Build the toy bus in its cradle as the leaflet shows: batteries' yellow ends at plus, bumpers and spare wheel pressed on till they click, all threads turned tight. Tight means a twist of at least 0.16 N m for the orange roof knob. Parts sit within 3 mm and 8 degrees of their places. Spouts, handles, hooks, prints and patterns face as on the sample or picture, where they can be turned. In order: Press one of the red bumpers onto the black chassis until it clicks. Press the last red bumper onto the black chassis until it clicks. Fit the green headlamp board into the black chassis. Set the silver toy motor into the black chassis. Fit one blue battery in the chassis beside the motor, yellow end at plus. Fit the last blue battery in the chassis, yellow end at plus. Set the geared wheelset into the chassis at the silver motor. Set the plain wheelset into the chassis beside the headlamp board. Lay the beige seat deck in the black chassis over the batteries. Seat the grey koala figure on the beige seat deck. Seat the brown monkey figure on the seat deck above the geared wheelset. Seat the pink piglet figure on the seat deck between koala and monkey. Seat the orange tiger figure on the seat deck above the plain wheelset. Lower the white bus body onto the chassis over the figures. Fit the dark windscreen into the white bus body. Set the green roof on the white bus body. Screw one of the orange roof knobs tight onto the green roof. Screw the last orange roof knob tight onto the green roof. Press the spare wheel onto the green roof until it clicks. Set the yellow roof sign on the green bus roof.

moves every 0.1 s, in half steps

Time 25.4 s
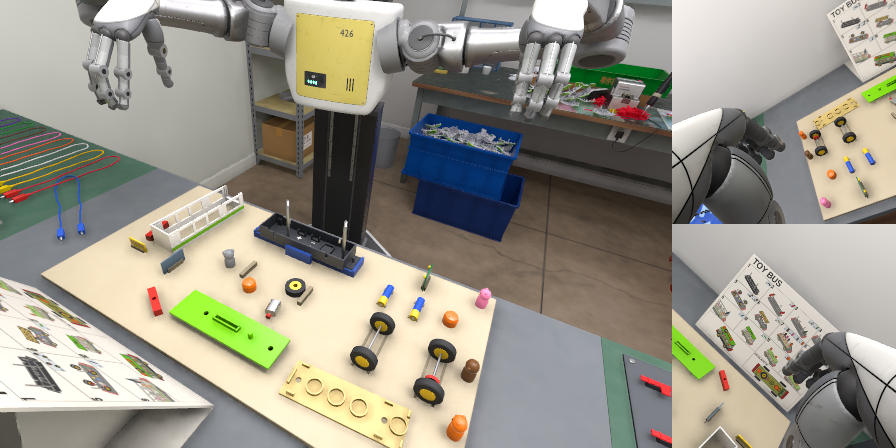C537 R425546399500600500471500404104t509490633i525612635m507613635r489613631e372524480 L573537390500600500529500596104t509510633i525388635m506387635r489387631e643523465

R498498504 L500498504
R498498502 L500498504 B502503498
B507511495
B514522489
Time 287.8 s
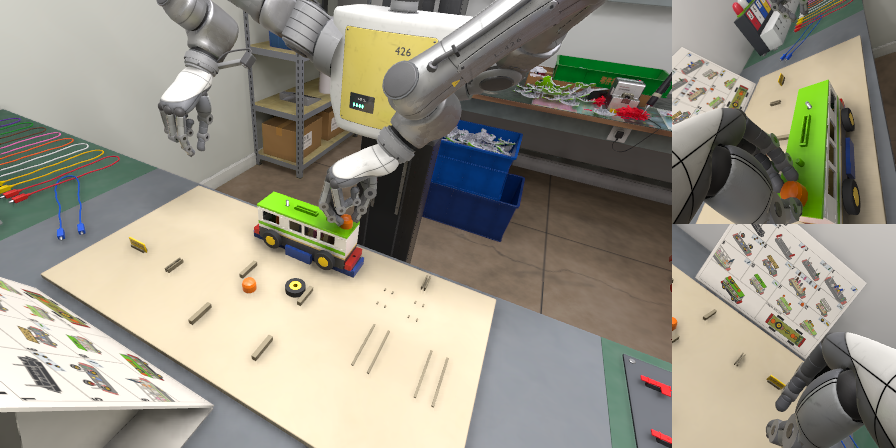C537 R432580419500600500454500411003t516537634i517565635m507547580r489544571e396494506 L511593384500600499599500511014t516465634i526434635m507435635r489453560e591479369

Lt500482494
Lt500487496i499505499m500508497
L504502502t500496499i500502500m500503499
Lt500501500i500499500m500499500
L504500504
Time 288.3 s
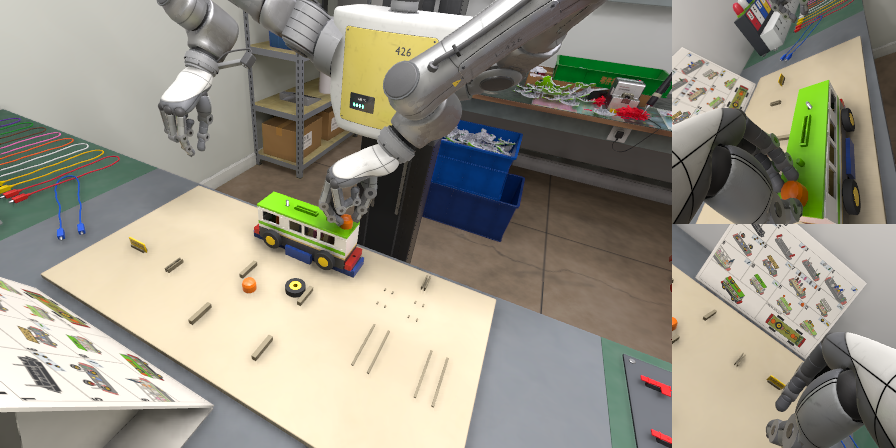C537 R432580419500600500454500411003t516537634i517565635m507547580r489544571e396494506 L511593384500600499599500511016t516466634i526433635m507434635r489453560e591478369

L504498504502496500500t500501500m500499500
L502492504502478500500i500499500m500499500
L502486504500456500500t500503500i500497500m500497500
L504484502500426500500t499506500i500493500m500492500r500501503e499538476
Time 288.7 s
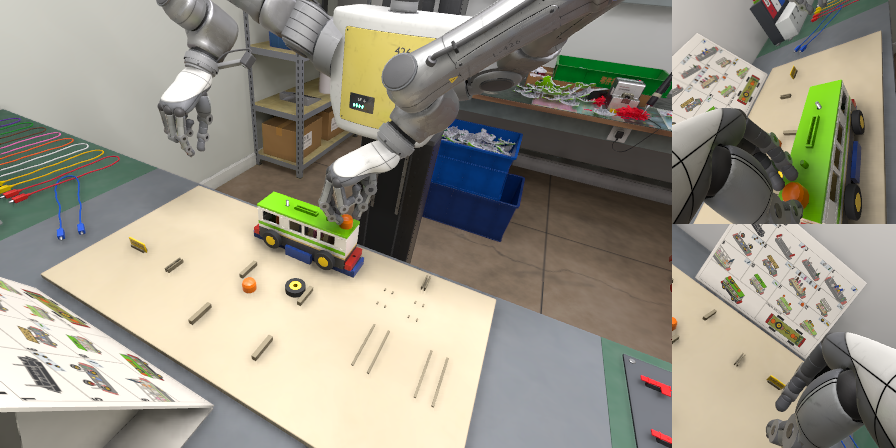C537 R432580419500600500454500411003t516537634i517565635m507547580r489544571e396494506 L511591384501600500596499527019t516467634i526432635m507432635r489453560e595483367

L502486502500400500500r500503506e447522483
L498490502498388500500r500503507e399510490
L498496504498386500500t500502500r500502507e372506502
L498498504498386500500
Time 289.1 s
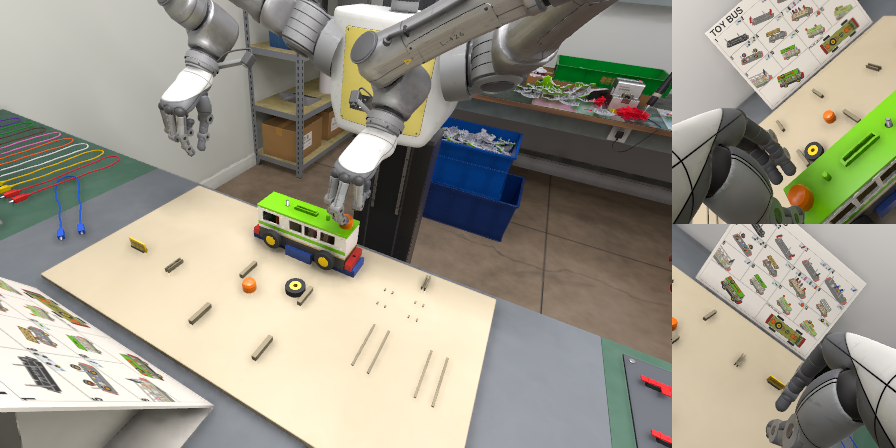C537 R432580419500600500454500411003t516537634i517565635m507547580r489544571e396494506 L511589384500600501548499588031t515473634i526426635m507425635r489457568e578486365

L500500502498386498500r500500503
L502500502498388498500e399520514
L502500502498386498500r500500501
L502500502500386498500
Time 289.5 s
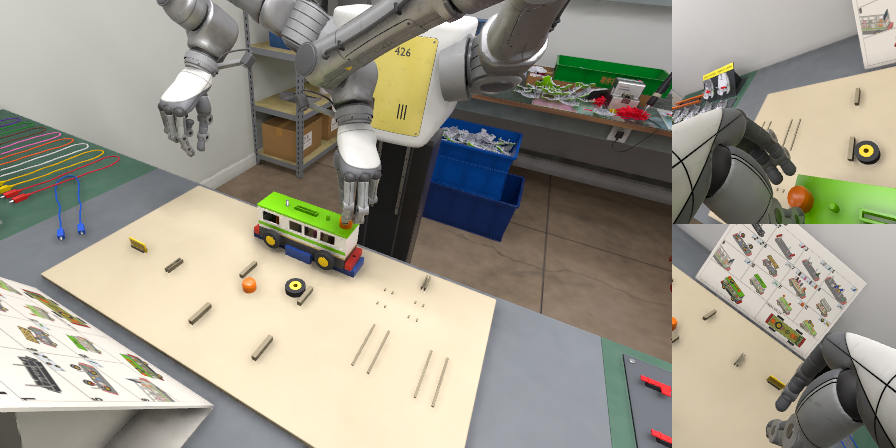C537 R432580419500600500454500411003t516537634i517565635m507547580r489544571e396494506 L511589384500600500465500594032t515473634i526426635m507425635r489457571e557490367

L502500502500386500500e460534498
L502500500500386500500
L502500500500388500500
L502502500500388500500e507534482
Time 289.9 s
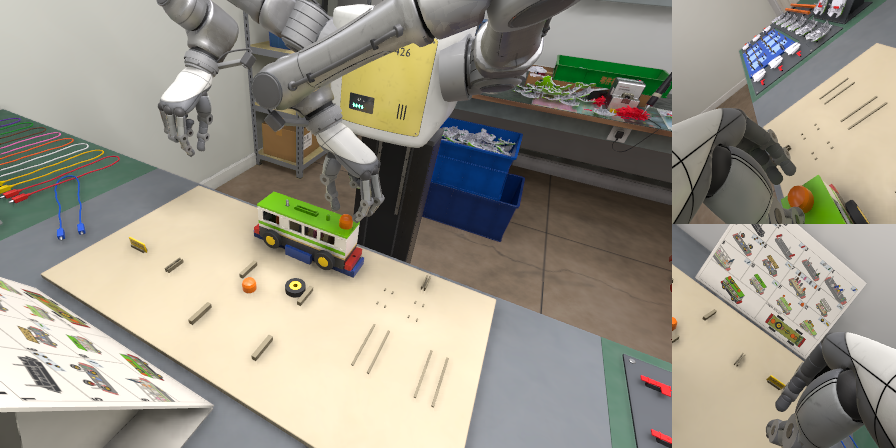C537 R432580419500600500454500411003t516537634i517565635m507547580r489544571e396494506 L511589384500600500407500536032t515473634i526426635m507425635r489457571e552497365

L502502500502386500500
L502500500502386502500
L504500500500386502500e550526473
L504502500500386500500
